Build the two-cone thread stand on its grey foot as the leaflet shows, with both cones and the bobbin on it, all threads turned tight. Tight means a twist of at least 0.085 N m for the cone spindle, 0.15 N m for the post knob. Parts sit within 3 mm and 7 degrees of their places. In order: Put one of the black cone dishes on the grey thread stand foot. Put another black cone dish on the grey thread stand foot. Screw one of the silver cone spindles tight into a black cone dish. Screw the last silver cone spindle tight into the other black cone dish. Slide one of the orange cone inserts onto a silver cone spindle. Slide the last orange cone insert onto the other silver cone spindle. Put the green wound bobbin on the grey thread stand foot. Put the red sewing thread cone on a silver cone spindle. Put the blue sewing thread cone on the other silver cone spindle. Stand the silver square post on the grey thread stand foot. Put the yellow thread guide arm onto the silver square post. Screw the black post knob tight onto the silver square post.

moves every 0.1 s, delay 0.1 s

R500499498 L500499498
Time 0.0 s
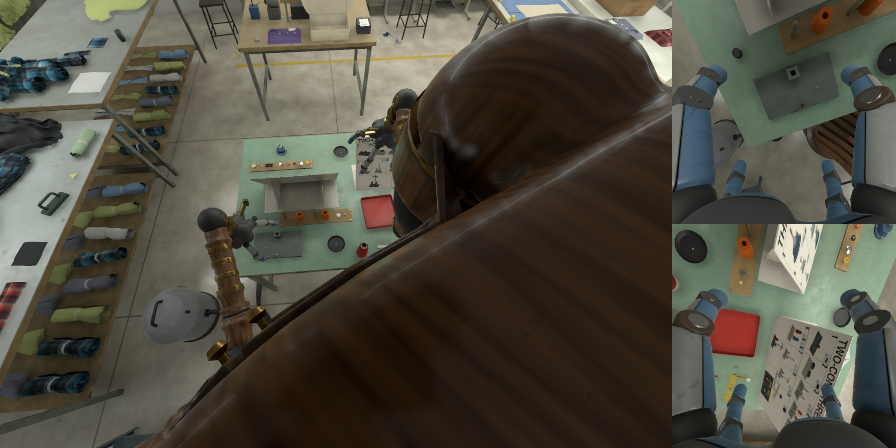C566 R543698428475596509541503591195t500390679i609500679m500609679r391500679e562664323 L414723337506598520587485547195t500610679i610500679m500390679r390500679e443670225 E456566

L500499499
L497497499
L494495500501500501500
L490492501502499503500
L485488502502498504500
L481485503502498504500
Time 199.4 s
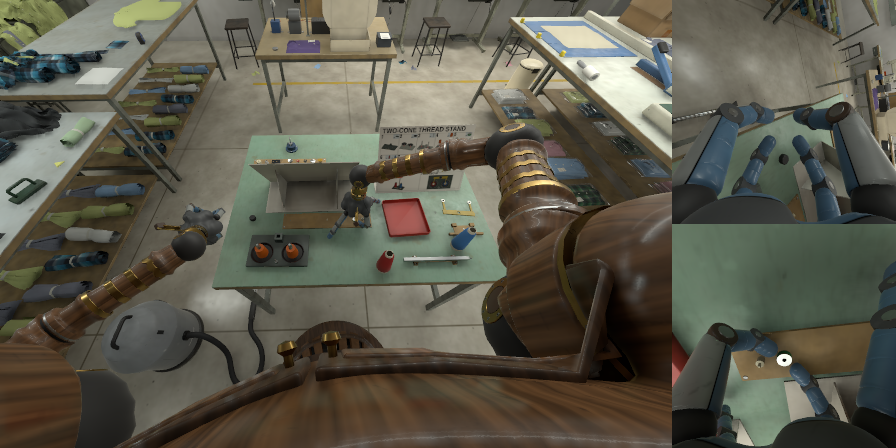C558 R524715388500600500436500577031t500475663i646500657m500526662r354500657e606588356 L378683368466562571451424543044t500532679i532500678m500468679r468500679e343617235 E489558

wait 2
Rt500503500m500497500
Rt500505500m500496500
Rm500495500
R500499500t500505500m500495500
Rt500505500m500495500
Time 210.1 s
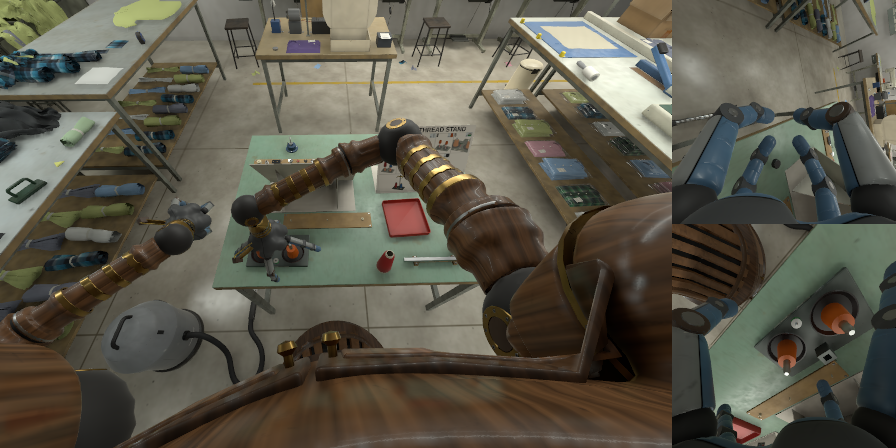C558 R454685335509600504494497600165t500407679i646500657m500592679r355500658e543587365 L371668367463562569449424540044t500532679i532500678m500468679r468500679e339608233 E489558

R535470497502496491500t500506500m500489500 L475463495501496500500
R537473497503496491500t500507500m500489500 L474467494500495500500
R539476496502496491500t500508500m500489500e509479504 L477473495500496501500
R541478496502497490500t500508500m500489500e510479504 L481480496501496501500
R543481496502497490500t500508500m500489500e511482503 L486488496
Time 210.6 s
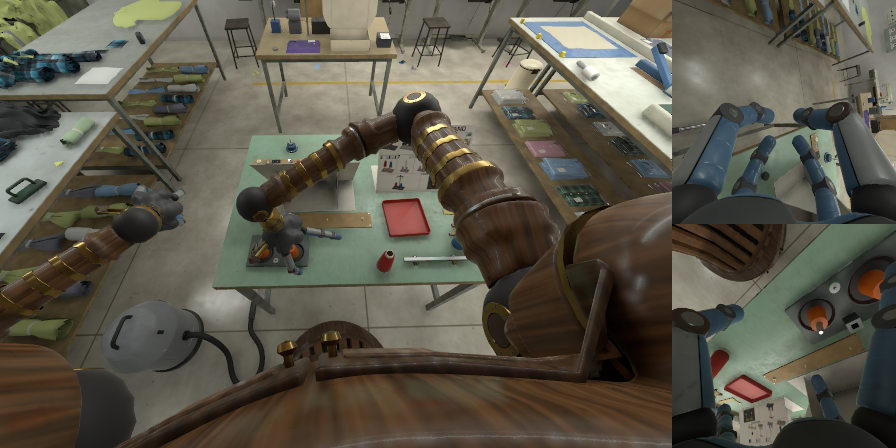C558 R475671334523597510486493599138t500417679i646500657m500575679r355500658e550575368 L357651364457561567446423535044t500532679i532500678m500468679r468500679e335597228 E489558

R543484495502496490500t500508500m500488500e512482503 L492495497500498500500
R544487496501496490500t500508500m500488500e513485502 L496497499
R545489496501497490500t500508500m500488500e513488501
R546491495501497490500t500509500m500488500e514489501
R546493496502497490500t500511500m500487500e513488501
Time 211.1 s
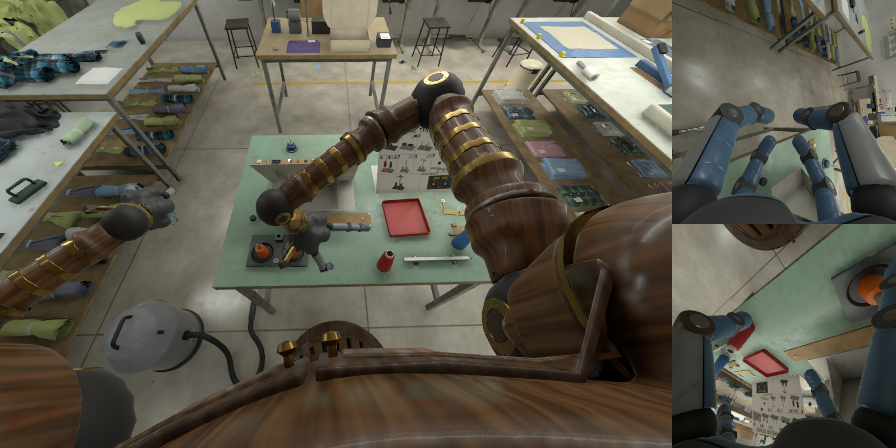C558 R500664332538591515478494597108t500430679i646500657m500558679r355500658e559567369 L354650364456561566446424534044t500532679i532500678m500468679r468500679e335596227 E489558

R546496496502497490500t500512500m500487500e512492500
R545498495501496490500t500512500m500487500e509490501
R545501495501496489500t500512500m500494500e498477500
R544504496501497489500t500513500m500494500e496479500
R541505496501497489500t500513500e498492500
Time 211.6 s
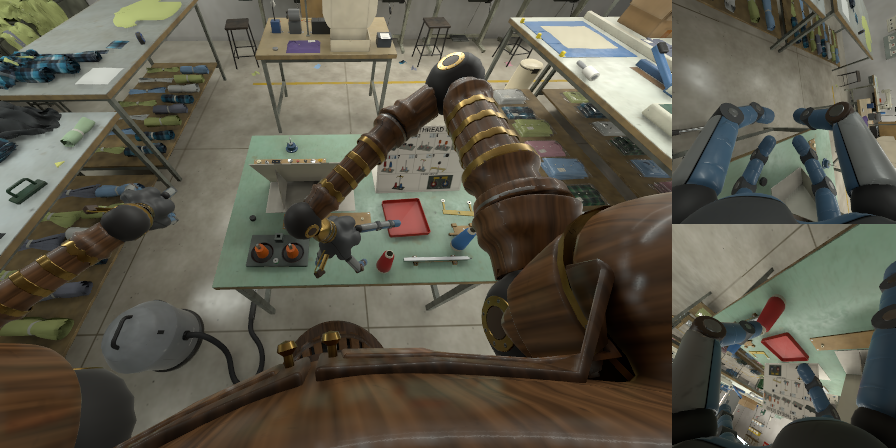C558 R522663330552583521470495595077t500447679i646500657m500544679r355500658e563560369 L354650364456561566446423534044t500532679i532500678m500468679r468500679e335596227 E489558

R537507496500497490500t500502499i499500501m500496499
R531509497500497491500t500503498i495500504m500492497r504500504
R526511498501498493500t500504500i499500500m500500499r499500499
R519511498501498495500t500505500i499500501m500497499r501500501
R513509498500499496500t500505499i495500505m500496499r504500503
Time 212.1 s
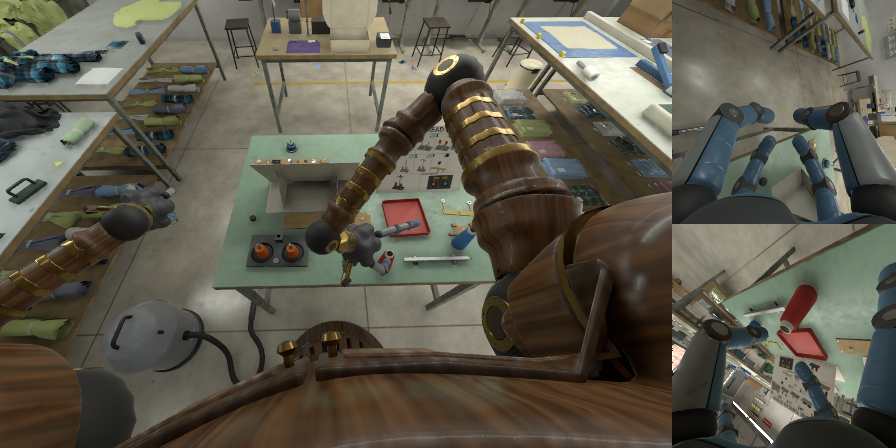C558 R540668329563574524465499594061t500457678i643500659m500538678r356500659e563561369 L354650364456561566446423534044t500532679i532500678m500468679r468500679e335596227 E489558

R508506499t500501500i502500499m500503501r499500499
R504504500500500499500r498500498
hold
R501501499m500502501
hold
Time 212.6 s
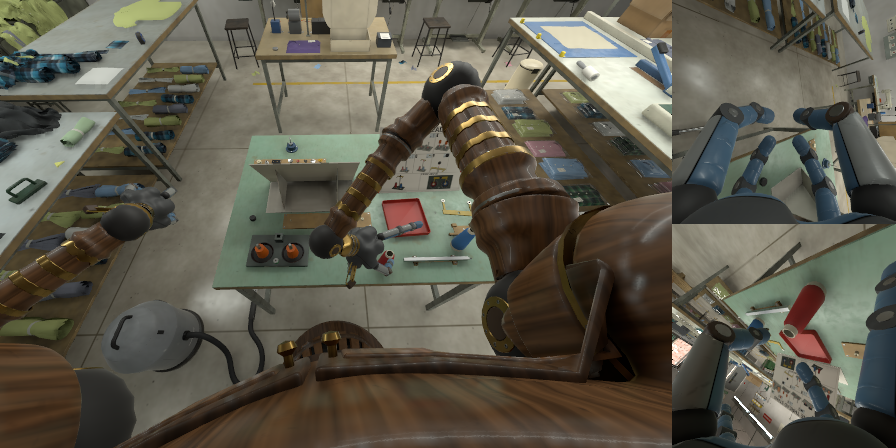C558 R543670329565572525464500593062t500459678i645500658m500541679r354500658e563564369 L354650364456561566446423534044t500532679i532500678m500468679r468500679e335596227 E489558

hold
hold
R504505501t500504500m500496500
R507512502t500502499m500495498r501500501
R511519503500499501500t500501500m500498500r499500500e503508499
R512523504t500501500m500498499
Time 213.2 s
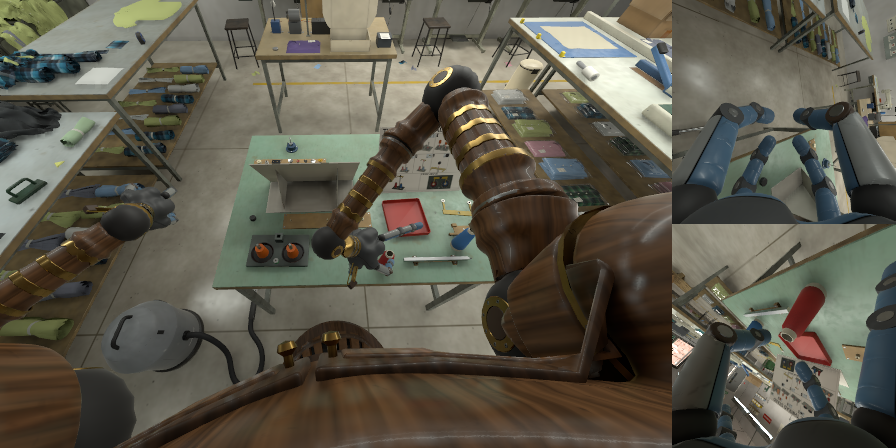C558 R545674330565572525464500593056t500462678i646500658m500537678r354500658e564565369 L354650364456561566446424534044t500532679i532500678m500468679r468500679e335596227 E489558

R511522503t500504499i498500501m500494498r503500503
R509519502t500499500i500500499m500501500r501500501
R507516501t500502499i499500500m500496499r501500501
R506513501t500500501i504500496m500502502r498500498
R504509500t500506501m500495501r499500499
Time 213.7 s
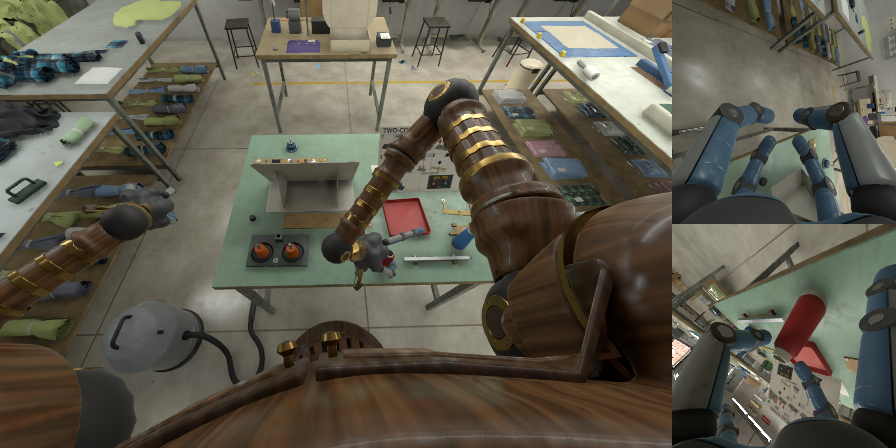C558 R549685332565572525464500593051t500463678i640500663m500535678r355500659e566572369 L354650364456561566446423534044t500532679i532500678m500468679r468500679e335595227 E489558

R503505500t500509501m500491501
R502502500t500511500m500489500
Rt500512500m500488500
Rt500501499m500497498
Rt500504496i502500498m500491494r501500501
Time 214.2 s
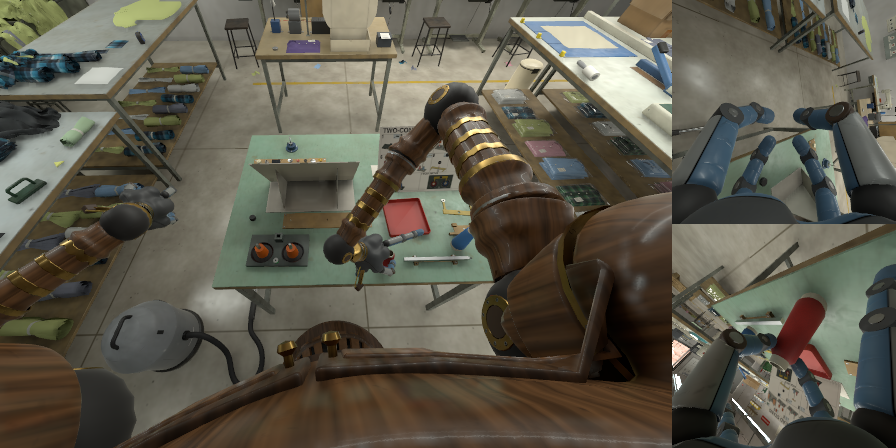C558 R550687332564572525463500593037t500472680i641500662m500529681r356500659e567573369 L354650364456561566446423534044t500532679i532500678m500468679r468500679e335595227 E489558

Rt500508494i498500502m500485491r506500505
Ri494500504m500487493r509500507
R501498499t500511495i494500505r509500507
R501494499i494500505r508500506e497494500
R498489499500499500500i492500505r508500505
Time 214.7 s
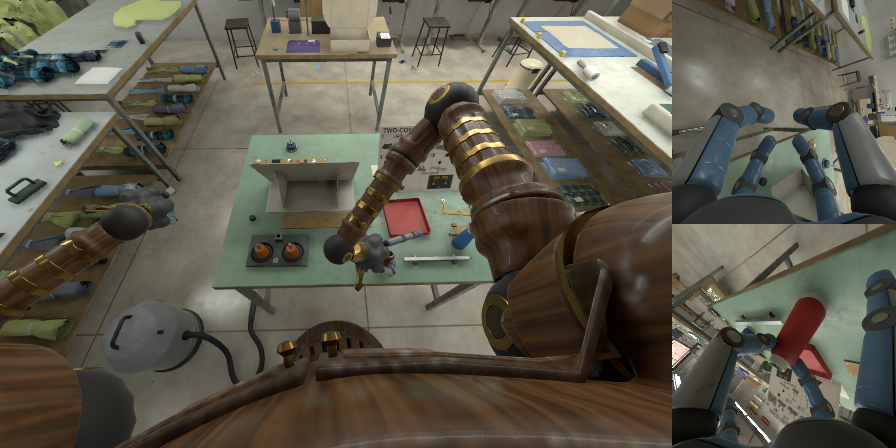C558 R550686332564572525463500593036t500471678i635500667m501527678r365500666e567573369 L354650364456561566446423534044t500532679i532500678m500468679r468500679e335595227 E489558

R489479500499495501500i495500504m499487494r508500505
R479471501498491502500r507500504
R469468502498488503500r508500504e480474502
R463469502498486503500e474472500
R459472503498485503500r507500503
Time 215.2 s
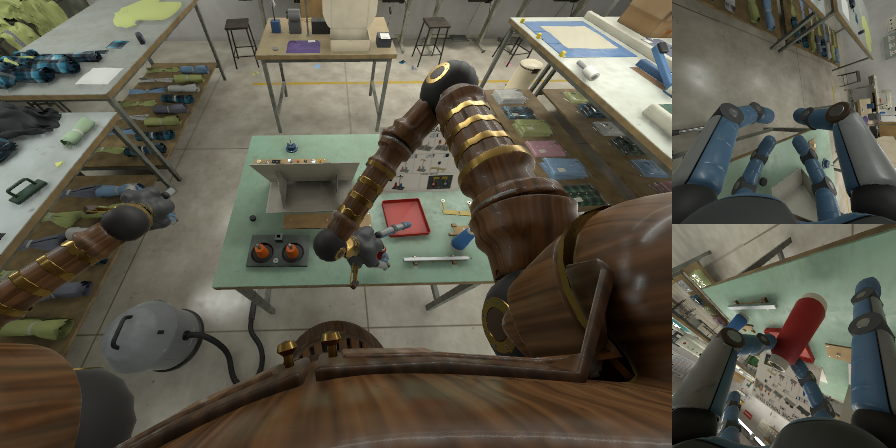C558 R536672334556576534447501585036t500472678i627500673m501527678r377500674e558560369 L354650364456561566446423534044t500532679i532500678m500468679r468500679e335596227 E489558

R457476503498486502500r507500503
R456479504499486502500e471482497
R455482503499486502500e470484496
R454484503500487502500e470487495
R453486504500487502500e470490493
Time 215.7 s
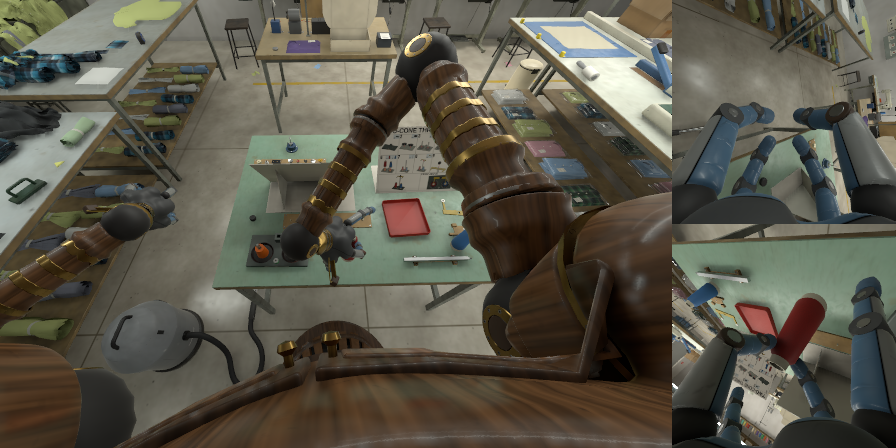C558 R510660336542579545426501567036t500472678i627500673m501527678r384500677e542551367 L354650364456561566446423534044t500532679i532500678m500468679r468500679e335596227 E489558

R452488504500487501500e472491494
R452490504500487501500e472492493
R452492504501486502500e472493492
R452493503501486502500e471494490
R452495503501486501500e472496490
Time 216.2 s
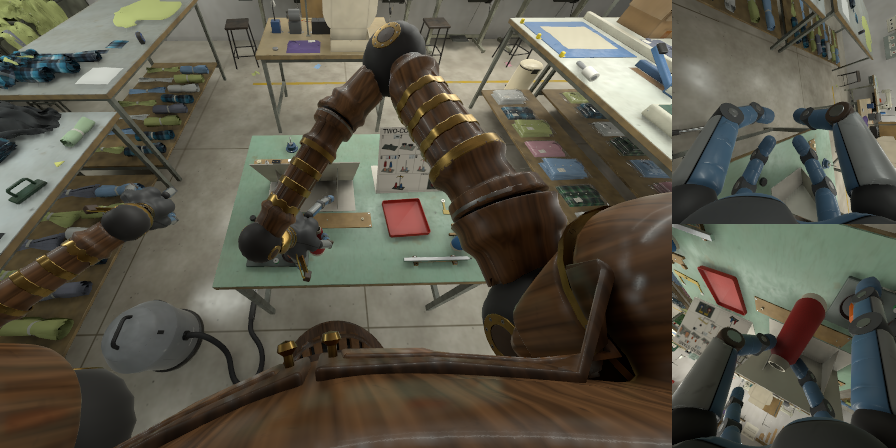C558 R481655339528579554411500546036t500472678i627500673m501527678r384500677e526546363 L354650364456561566446424534044t500532679i532500678m500468679r468500679e335596227 E489558

R452497504501486501500e474498490
R452498504502486501500e473500489
R452500504502486501500e474501489
R452503504503485501500e475503489
R453504504503484501500e476503488
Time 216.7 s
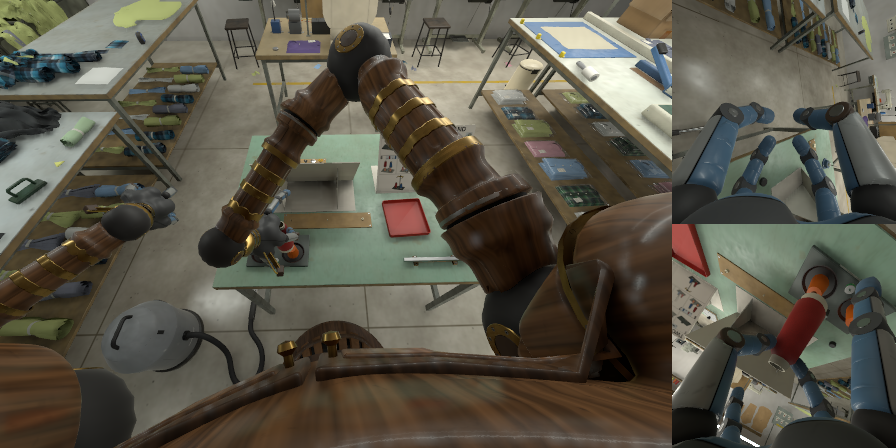C558 R453655342513577562402499521036t500472678i627500673m501527678r384500677e511546356 L355650364456561566446424534044t500532679i532500678m500468679r468500679e335596227 E489558

R456506503503484501500e477504488
R461507503504485500500e479505489
R469510502504487500500e483506491
R476512502503489501500e487509493
R485516501502492501500e491512496
